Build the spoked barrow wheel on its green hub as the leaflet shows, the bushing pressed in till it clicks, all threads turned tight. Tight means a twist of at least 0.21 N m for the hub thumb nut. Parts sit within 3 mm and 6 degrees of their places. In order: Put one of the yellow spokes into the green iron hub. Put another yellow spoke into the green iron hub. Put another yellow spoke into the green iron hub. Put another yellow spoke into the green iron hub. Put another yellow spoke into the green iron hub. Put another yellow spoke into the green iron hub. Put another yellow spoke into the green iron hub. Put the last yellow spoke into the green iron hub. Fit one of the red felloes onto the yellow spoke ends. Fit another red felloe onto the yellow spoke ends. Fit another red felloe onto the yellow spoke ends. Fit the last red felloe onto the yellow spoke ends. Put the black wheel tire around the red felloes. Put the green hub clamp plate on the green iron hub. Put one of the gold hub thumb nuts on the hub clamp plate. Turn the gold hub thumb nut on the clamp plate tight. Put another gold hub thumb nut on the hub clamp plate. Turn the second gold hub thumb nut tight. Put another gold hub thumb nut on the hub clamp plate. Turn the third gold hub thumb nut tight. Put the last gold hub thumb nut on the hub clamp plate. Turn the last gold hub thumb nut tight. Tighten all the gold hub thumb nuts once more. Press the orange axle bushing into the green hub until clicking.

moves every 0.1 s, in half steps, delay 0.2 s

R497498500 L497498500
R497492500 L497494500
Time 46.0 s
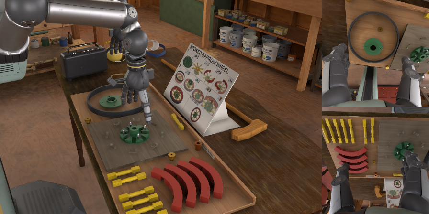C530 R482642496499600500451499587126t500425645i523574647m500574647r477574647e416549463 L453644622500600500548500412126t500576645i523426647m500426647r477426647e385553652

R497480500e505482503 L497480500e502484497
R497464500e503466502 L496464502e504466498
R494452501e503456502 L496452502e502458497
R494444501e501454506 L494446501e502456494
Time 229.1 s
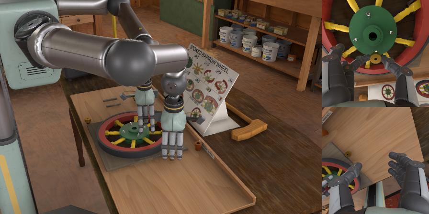C530 R509666473499600501490501401064t500458645i523540646m500540646r477540647e485565410 L483684545499600500486500599021t500521645i523422645m500482646r477421645e454581605

hold
hold
hold
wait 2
L496498502
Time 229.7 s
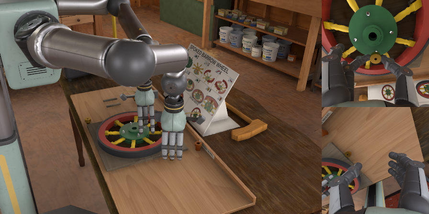C530 R509666473499600501490501401064t500458645i523540646m500540646r477540647e484565410 L483684545499600500486500599021t500521645i523422645m500482646r477421645e454581605

hold
L498498503
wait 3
L497500500
L498502503
L498504503
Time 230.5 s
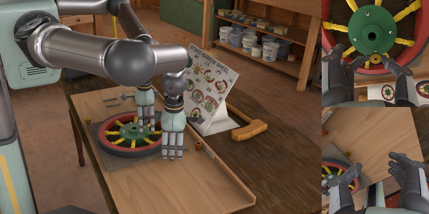C530 R510666473499600501490501401064t500458645i523540646m500540646r477540647e484565410 L483684546500600500486500599021t500521645i523422645m500482646r477421645e454581606

hold
L496500502
hold
L494500501
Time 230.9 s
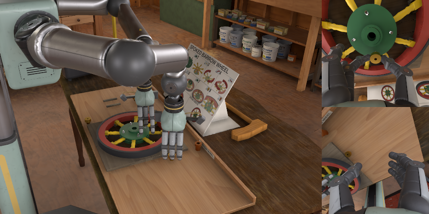C530 R510666473499600501490501401064t500458645i523540646m500540646r477540647e484565410 L483685546500600500486500599021t500521644i523422645m500482646r477421645e454582606

L496502499
L498502499
L501500498
L500498503
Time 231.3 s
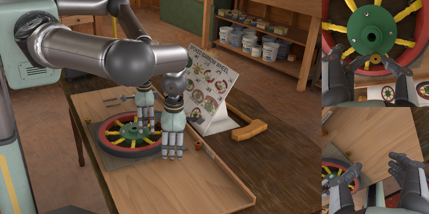C530 R510666473499600501490501401064t500458645i523540646m500540646r477540647e484565410 L483686546499600500486500599021t500521644i523422645m500482646r477421645e454582606

L497498505
L496502502
L497506500
L497506500
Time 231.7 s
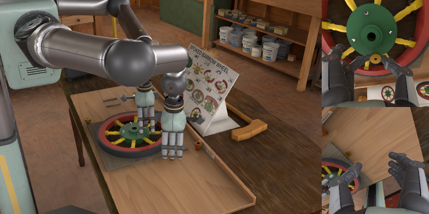C530 R509666473499600501490501401064t500458645i523540646m500540646r477540647e484565410 L483686546500600500486500599021t500521644i523422645m500482646r477421645e454582606

L497504500
hold
hold
Lt500495499m500508498
Lt500501500m500501500
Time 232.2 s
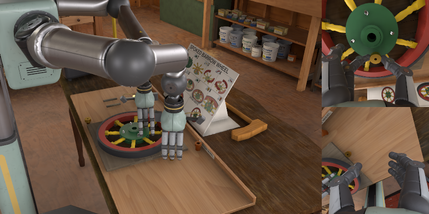C530 R509666473499600501490501401064t500458645i523540646m500540646r477540647e484565410 L483687546500600500486500599024t500522645i523422645m500481647r477421645e454583605

Lm500499500
Lt500501500
Lt500501500m500499500
Lt500501500
Lt500505500i500498499m500495500r500498499
Lt500505500i500488494m500493500r500488493
Li500483491m500494500r500482489
Lt500502500i500484490m500497500r500482488
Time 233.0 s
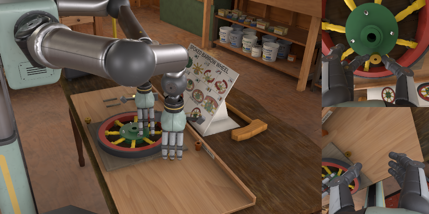C530 R509666473499600501490501401064t500458645i523540646m500540646r477540647e484565410 L483687546499600500486500599029t500525645i523421644m500478647r477421645e454583605

L487498501501500498500i500488492r500488491
L471496499i500492493r500492494
L467496484i500493494r500495496
L478498462
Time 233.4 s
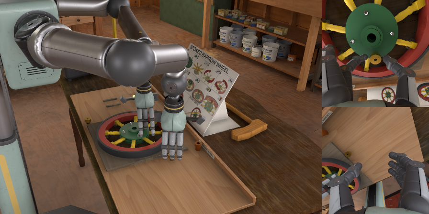C530 R510666473499600501490501401064t500458645i523540646m500540646r477540647e484565410 L481687546500600500486500599036t500527645i523403634m500474647r477402633e454583606

L515498464
L565498487r500498498
L574498530
L546496567t500490499e489484539
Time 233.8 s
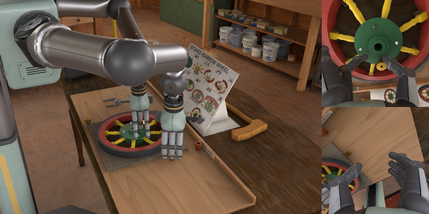C530 R509666473499600501490501401064t500458645i523540646m500540646r477540647e485565410 L480687540499600501486499599041t500532645i523398629m500474647r477400632e455584600

L478500573
L422498533t500497500
L419498477t500499500r500497497
L447502430m500511498
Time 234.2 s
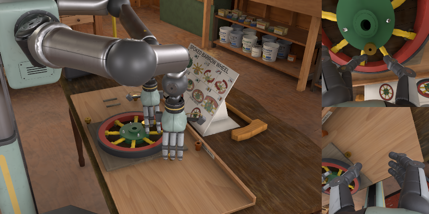C530 R510667473498600501490501401064t500458645i523540646m500540646r477540647e485565410 L486687552501600500485500599040t500528645i523398629m500470647r477400631e452582610

L518498427m500509499
L573500466m500503500
L576500524e506490487
L545498568e489484544
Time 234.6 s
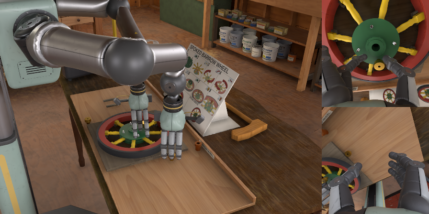C530 R509666472499600501490501401064t500458645i523540646m500540646r477540647e485565410 L480687540499600501486499599040t500531646i523398629m500474646r477400631e455584600

L477498574t500493499e477492570
L422496533t500497499e479498554
L420498475t500499500e498508503
L445502429m500511498e519516445
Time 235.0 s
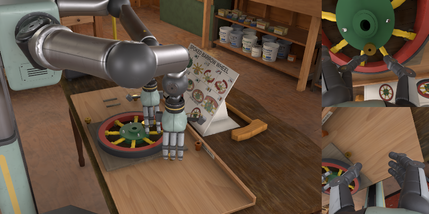C530 R510666473498600501490501401064t500458645i523540646m500540646r477540647e484566410 L486687552501600500485500599040t500528645i523398629m500471647r477400631e452582611

L517500428m500508498e525512427
L573500466m500502500e520500438
L576500527
L551496570
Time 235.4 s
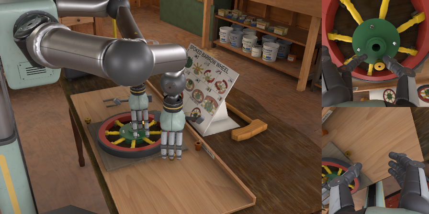C530 R509666472499600501490501401064t500458645i523540646m500540646r477540647e485565410 L480687540499600501486499599039t500531646i523398629m500474646r477400631e456584600

L478500575t500492499
L421498532t500497499
L420498475
L442502427m500511498e519512449
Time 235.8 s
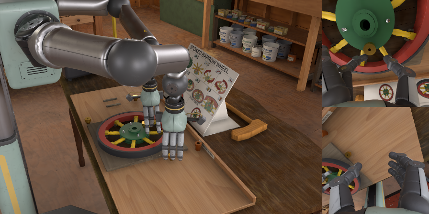C530 R510666473498600501490501401064t500458645i523540646m500540646r477540647e485565410 L486687552501600500485500599040t500528645i523398629m500471648r477400631e452582611

L518496427m500509498e527504424
L574498469m500503499e519498442
L576500524e505490486
L547498568t500491499e488490541
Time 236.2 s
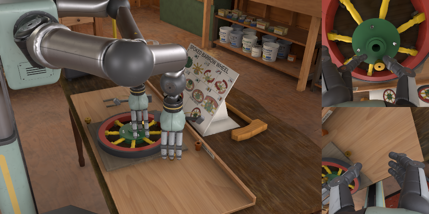C530 R509666472499600502490501401064t500458645i523540646m500540646r477540647e484565410 L480687540499600501486499599039t500531645i523398629m500474647r477400631e456584600

L478500575t500493499m500499500e477494570
Re500502500 L420498534t500497500e478502558
L420496475t500499500e496506509
L442502427m500511498
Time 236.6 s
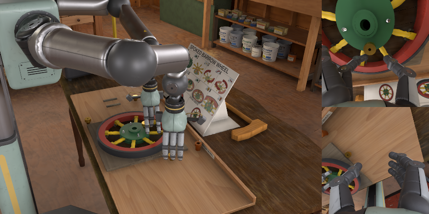C530 R510667473498600501490501401064t500458645i523540646m500540646r477540647e484566410 L486687552501600500485500599039t500528645i523398629m500471647r477400631e452582611

L518498427m500509499
L573498466m500503500
L576500527
L549498569t500491499
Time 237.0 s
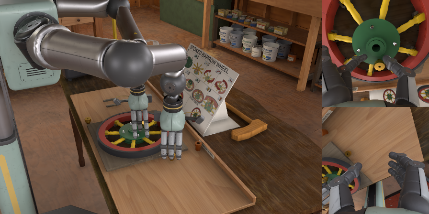C530 R509666472499600502490501401064t500458645i523540646m500540646r477540647e484566410 L480687540499600501486499599039t500531646i523398629m500474646r477400631e456584600

L477502574t500493499
L421498532t500497499e480496552
L420496475t500499500
L442502427m500511498
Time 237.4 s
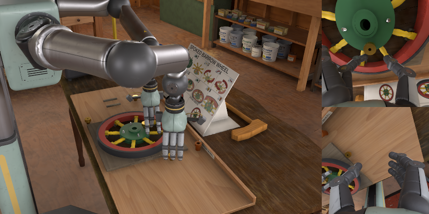C530 R510666473498600501490501401064t500458645i523540646m500540646r477540647e484565410 L486687552501600500485500599040t500528645i523398629m500471647r477400631e452582611

L517498428m500509498
L574500469m500502499
L578500526
L549496569e489484539
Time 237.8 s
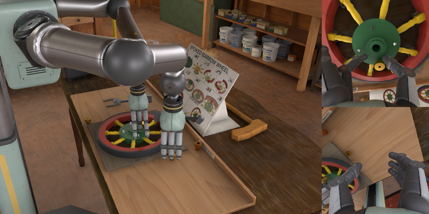C530 R509666472499600501490501401064t500458645i523540646m500540646r477540647e484565410 L480687540499600501486499599039t500531646i523398629m500475646r477400631e455584600

L478500575t500493499
L422498533t500497499
L418498474
L443502428m500511499
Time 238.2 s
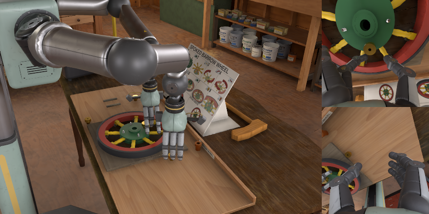C530 R510666473498600501490501401064t500458645i523540646m500540646r477540647e485565410 L486687552501600500485500599040t500528645i523398629m500471647r477400631e452582610

L519496428m500508499
L574500469m500503500
L565500512e507490483
L516498529t500491499
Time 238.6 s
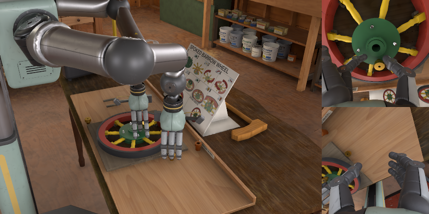C530 R509666472499600501490501401064t500458645i523540646m500540646r477540647e485565410 L480687540499600501486499599040t500531645i523398629m500474646r477400631e455585600

L470498532t500491499
L472494519t500496499
Lt500499500m500499500
hold
